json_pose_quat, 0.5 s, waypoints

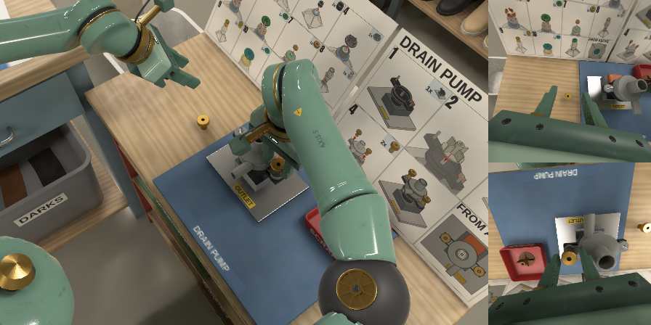R 609 6 136, 0 1 -100, 11 99 1, 36. L 638 245 180, 54 -26 -80, -43 -90 1, 46. Base. Camera 255 -184 831, 40 30 -87, 62 -78 2
{"right": {"position": [0.609, 0.006, 0.136], "rotation": [0.001, -0.054, -0.999, -0.006], "gripper": 0.036}, "left": {"position": [0.638, 0.245, 0.180], "rotation": [0.072, 0.925, -0.207, 0.310], "gripper": 0.046}, "base": [0.000, 0.000, 0.000]}

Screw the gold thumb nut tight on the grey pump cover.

{"right": {"rotation": [0.001, -0.057, -0.998, -0.006], "gripper": 0.000}, "left": {"position": [0.638, 0.245, 0.181], "rotation": [0.073, 0.927, -0.207, 0.303]}}
